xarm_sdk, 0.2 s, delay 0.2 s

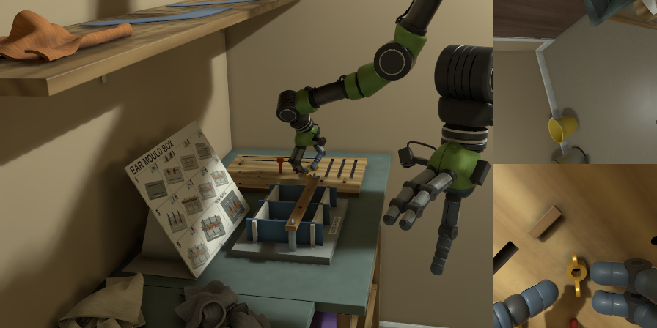R 359 -568 42, 0 0 -100, 95 30 0, 22, tips 0 -20 130, 12 19 131, -12 19 130. L 683 497 325, 66 30 -69, -63 -29 -72, 126, tips 0 75 145, 12 -74 147, -12 -74 147. Base. Camera 1128 1125 690, -30 -90 -31, -94 33 -5
right.set_servo_cartesian([359.0, -567.9, 42.0, -179.8, -0.1, 107.7])
right.set_gripper_position(147)
right.move_thumb(0.0, -20.1, 129.6)
right.move_index(11.5, 18.8, 130.9)
right.move_middle(-11.5, 18.7, 130.4)
left.set_servo_cartesian([683.5, 496.8, 325.1, -133.7, 0.0, -65.1])
left.set_gripper_position(850)
left.move_thumb(0.0, 75.2, 145.4)
left.move_index(11.5, -74.1, 146.5)
left.move_middle(-11.5, -74.1, 146.5)
base.move(0.0, 0.0, 0.0)

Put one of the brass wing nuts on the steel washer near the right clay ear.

right.set_servo_cartesian([358.7, -567.9, 31.1, -179.8, -0.2, 107.7])
right.set_gripper_position(149)
right.move_index(11.5, 18.9, 130.9)
right.move_middle(-11.5, 18.7, 130.3)
left.set_servo_cartesian([683.4, 496.8, 325.1, -133.8, 0.0, -65.1])
base.move(0.0, 0.1, 0.0)
